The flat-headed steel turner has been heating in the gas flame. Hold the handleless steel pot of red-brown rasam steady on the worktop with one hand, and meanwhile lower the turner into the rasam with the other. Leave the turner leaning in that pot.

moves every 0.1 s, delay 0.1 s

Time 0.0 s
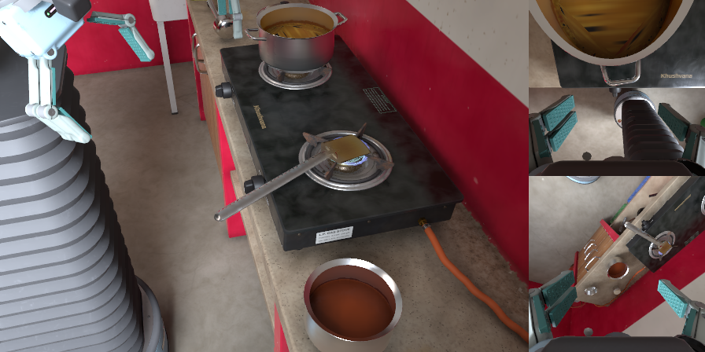C542 R456583370543590507551470581120e387528326 L483629518500600500522500402120e427590505

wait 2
R502502500501501500500
R505505499503503499500
R509508499505505499500
R512511498507506499500
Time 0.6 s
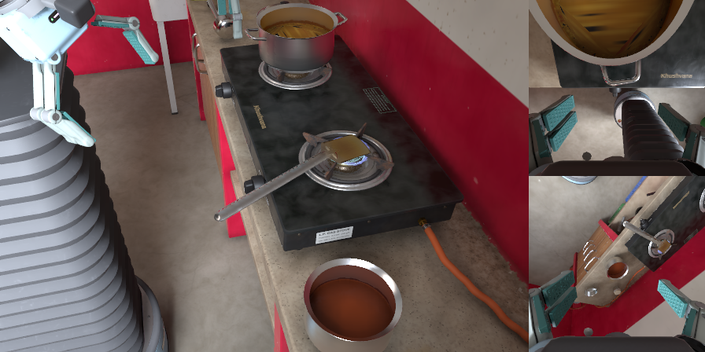C542 R458585370544589509553466577120e390532323 L483629518500600500522500402120e427590505

R515514498509509499500
R518518500510511498500
R521522501512514498500
R523525503515517499500
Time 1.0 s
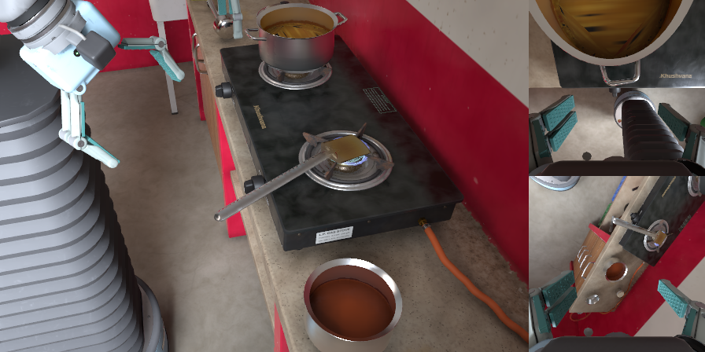C542 R466593370547587516563454562120e398551317 L483629518500600500522500402120e427590505

R524529506517519499500e523560497
R524532508518521500500e522565503
R523535512519524501500e520574510
R522537515521527503500
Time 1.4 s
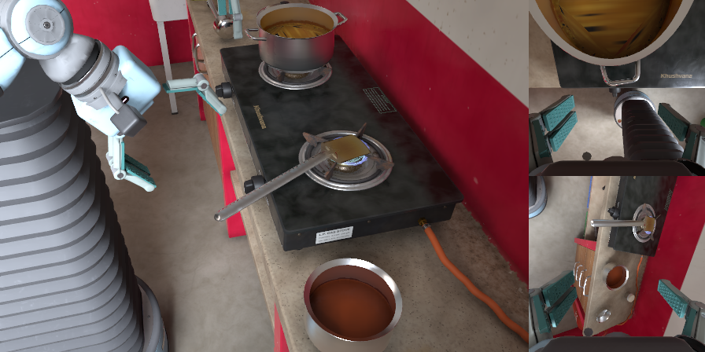C542 R477606373553581525577442526120e407579318 L483629518500600500522500402120e427590505

R519539519522528504500
R514539522521528506500
R511540525522530508500
R507539527522530509500
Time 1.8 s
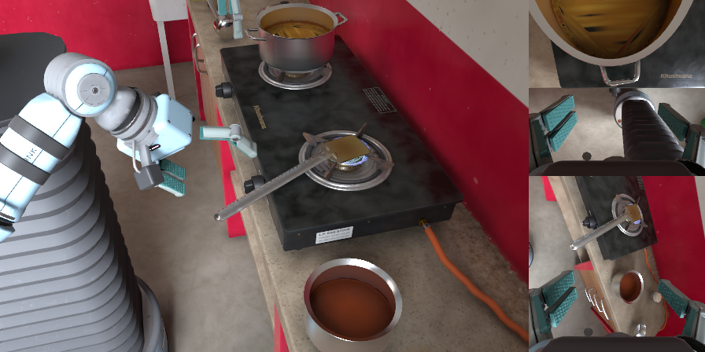C542 R484624382557577528582450472120e412609332 L483629518500600500522500402120e427590505

R502536528520528510500
R498533529519526511500
R495529529517525511500
R493525527515522511500
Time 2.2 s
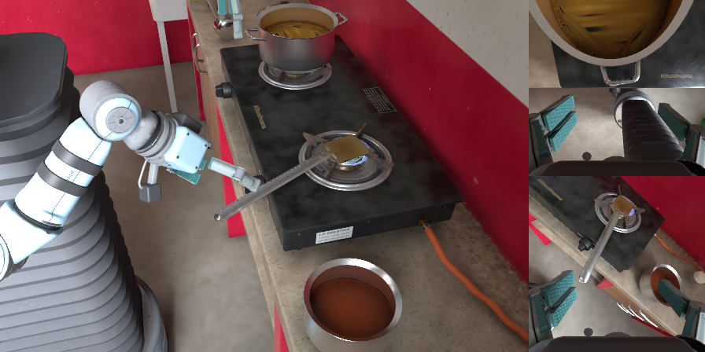C542 R484638394556578528568475431120e410629353 L483629518500600500522500402120e427590505

R492522525513519510500
R492516521510515509500
R492512517508512507500
R495508512506508505500
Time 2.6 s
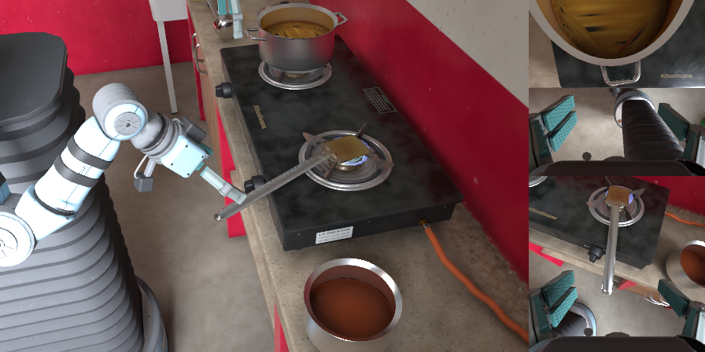C542 R481646404553580528551496414120e407636369 L483629518500600500522500402120e427590505

R497504506503504503500
R499501502
hold
R500500500
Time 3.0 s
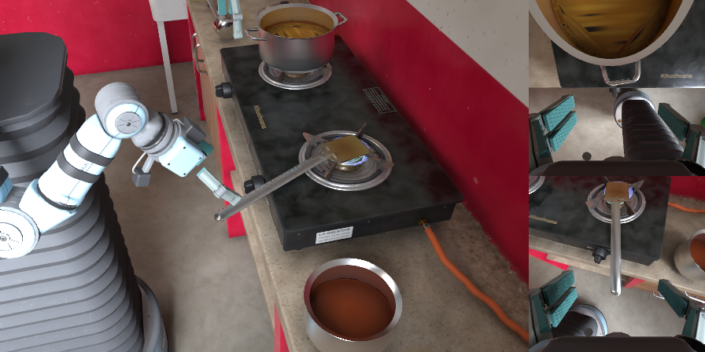C542 R481647405552581528548500412120e406637371 L483629518500600500522500402120e427590505

hold
R500502500500500500460
R504510502500500500460
R507519505500500500460
R509524507500500500460
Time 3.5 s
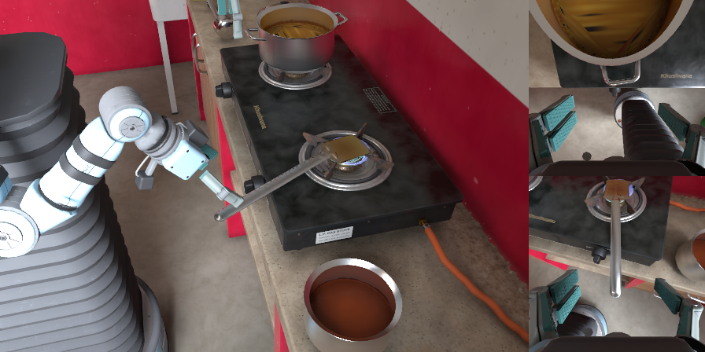C542 R482651406552581528548500412095e405638374 L483629518500600500522500402120e427590505

R510525507500500500460
R510524506500500500469
R509522506
R508517505
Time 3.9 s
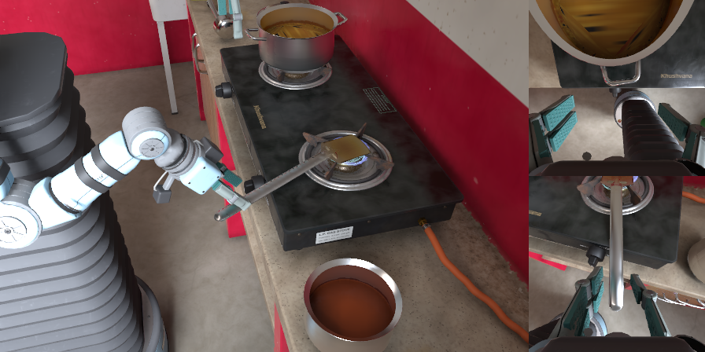C542 R487662409551581528548501412044e404639378 L483629518500600500522500402120e427590505

R508515504
R507512504
R506510504
R503505502
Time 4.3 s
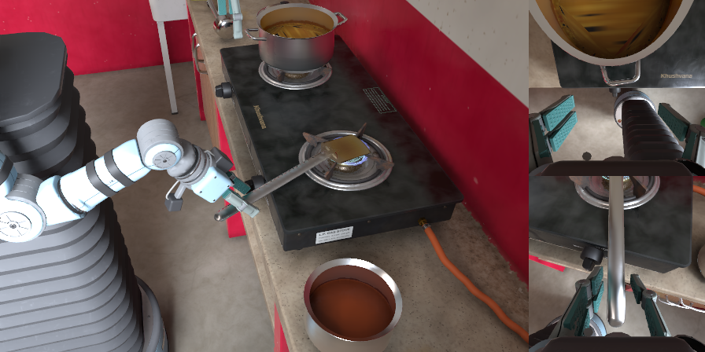C542 R490668411551581528548501412044e405639381 L483629518500600500522500402120e427590505

hold
hold
R500500500
R500500500500500499460
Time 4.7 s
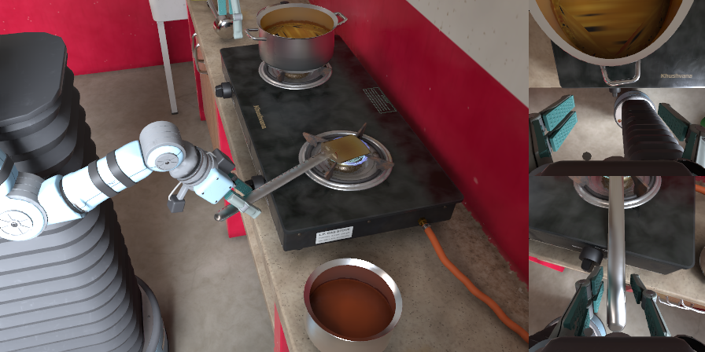C542 R490668411551581528548500412044e405639381 L483629518500600500522500402120e427590505

R500500500500500499460
R500500500500500500460
R500500500500500500465
hold
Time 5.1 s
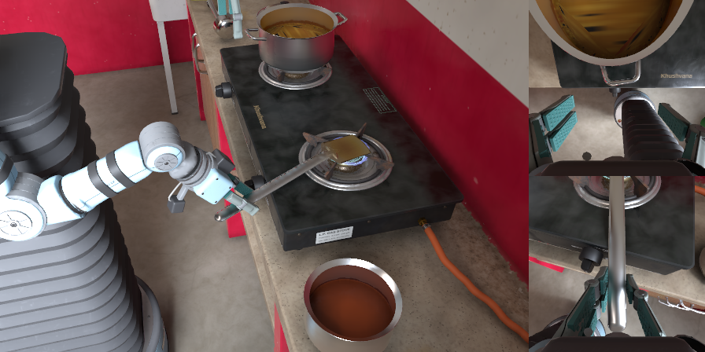C542 R490668411552581528548500412025e405639381 L483629518500600500522500402120e427590505

hold
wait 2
R499486499 L508489495500500494460
R498471498500501500500 L516479489500500488460
R498461497500503500500 L521473484499501485460
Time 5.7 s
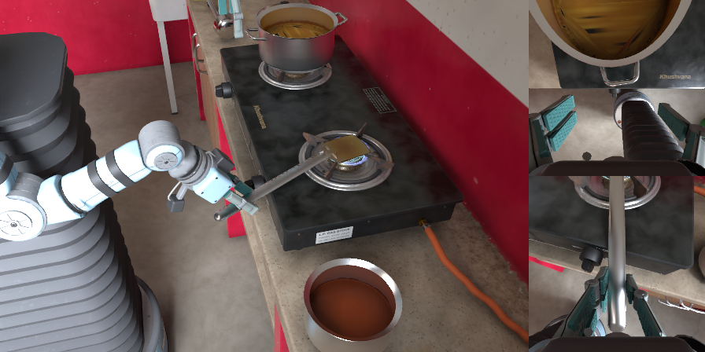C542 R490664411552581528547500412025e406639381 L485626516506600500522499402112e427591504

R500457497501506501500 L523472481497502483460
R504463496501510501500 L522478477494504483460
R507472496501513501500 L520486474491506484468
R509479496501515501500 L517493470489507487500
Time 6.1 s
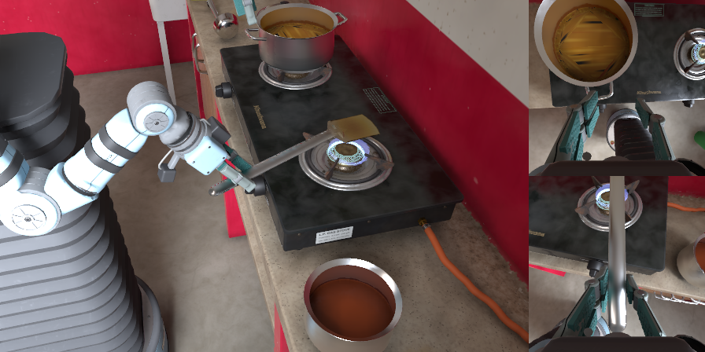C542 R491648409554582522537501407025e414636384 L494616507529595493516488402045e427592502

R510483497501516501500 L514499467487508489500
R510485496500516501500 L510503465485509490500
R509487496500516501500 L507505465485509492500
R509489497501516501500 L504507464484509493500
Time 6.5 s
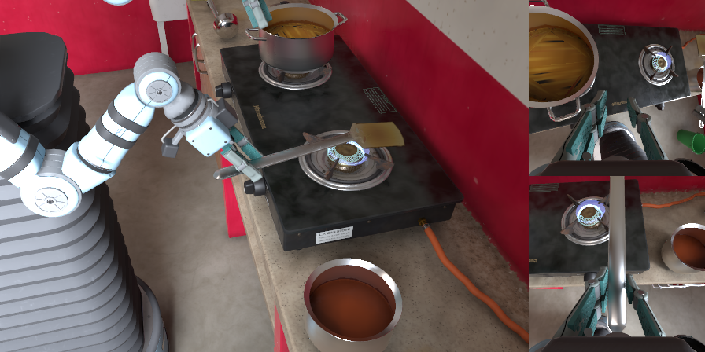C542 R495641407555583510514503401025e420632391 L500616493541587472502469405033e425597500

R508490498501516500500 L502508464482508494500
R508490499500516500500 L500508466481507496500
R508489500500516501500 L499508468482506497500
R508489502500515501500 L497507470482505497500
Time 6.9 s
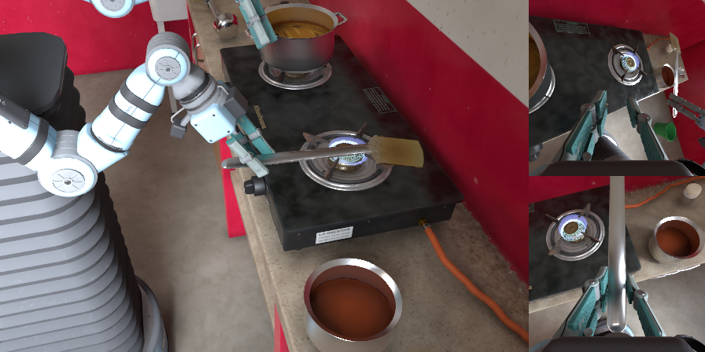C542 R498637406554584497489504401025e424628399 L500619478541574447489446416033e423603499

R507489504500515500500 L496507472481504497500
R506489506500516500500 L495506474480504498500
R506490507500515500500 L494505476480503499500
R506490508500515501500 L494503479481501500500
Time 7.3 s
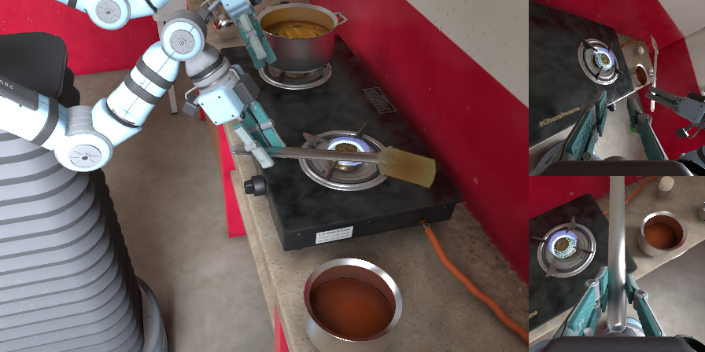C542 R501633408549586484465503406025e429622408 L499622466539556427483427434033e419610498

R506490509501515501500 L494503480481500500500
R506490511501515500500 L494502483480500501500
R505490512500515500500 L494502486480499501500
R505490514500515500500 L495502489481498502500
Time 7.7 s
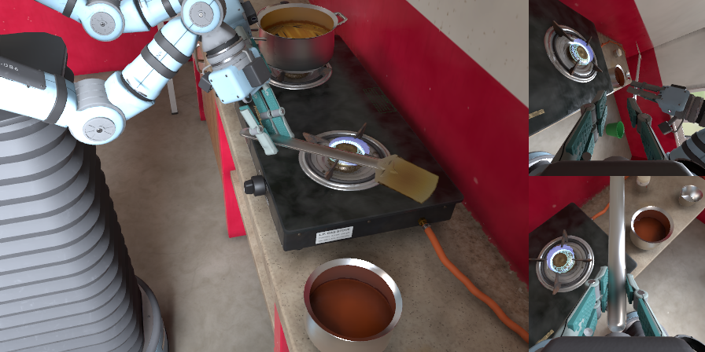C542 R504629412542587474443503418025e433613415 L496623458539534414484411457033e415616497

R505490516501515500500 L495502491481497502500
R504490516501515501500 L495502494481497502500
R504491515501514501500 L496502496482496503500
R504491514501513500500 L496502497483496504500
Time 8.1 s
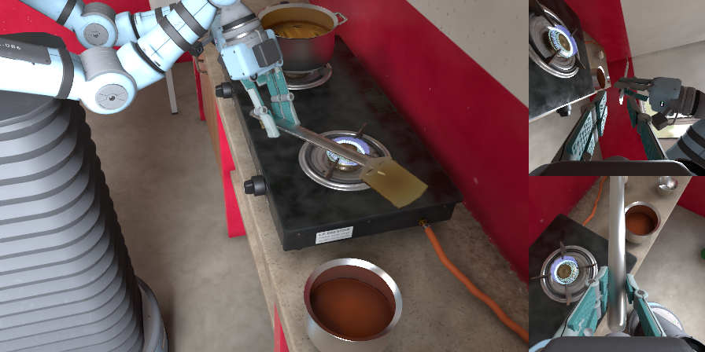C542 R506625418532587464425501434025e439601420 L494624454542511410489402483033e410621496

R504491514501513500500 L496501497483496503500
R504492513501512500500 L497501498485496503500
R503493510501508500500 L498501499489497502500
R502496506501504500500 L498501499494499501500
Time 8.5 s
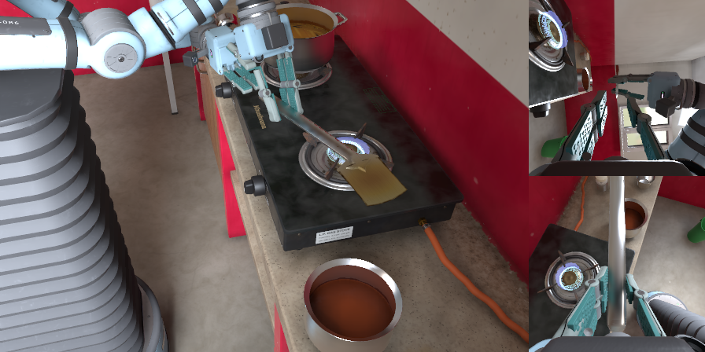C542 R508622423524588458413500450025e443587422 L493624453547493412495400505033e406625494

hold
hold
L500500499500500500500
L501499498
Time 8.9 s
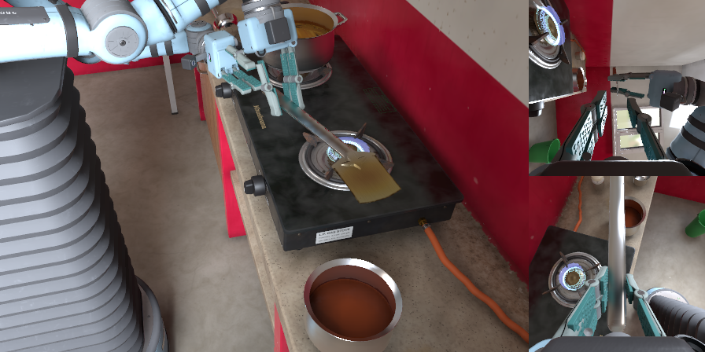C542 R509622424523588459412500452025e444585422 L493625453548490413495400508033e406625494

L507498488
L513497477
L515497472
L514497474
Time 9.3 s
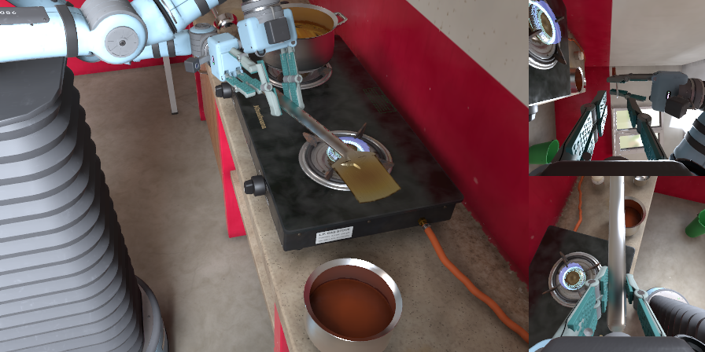C542 R509622425523588458412500452025e444586422 L496624447547490412495401509033e411621490

L513497478
R499499500 L510498483
L505499491
hold
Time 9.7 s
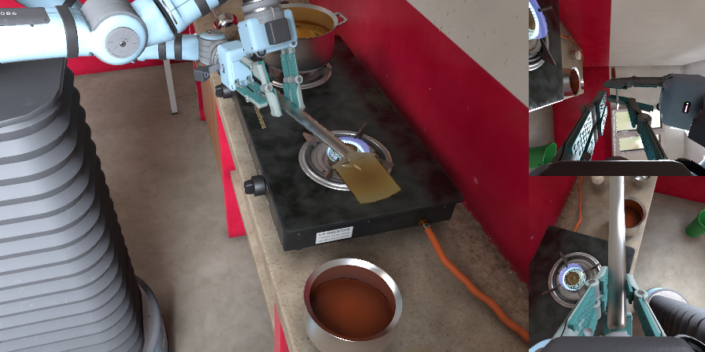C542 R509622424523588459412500452025e444586422 L501623438547490412495401509033e415616486

hold
L500500500500500500467
hold
hold
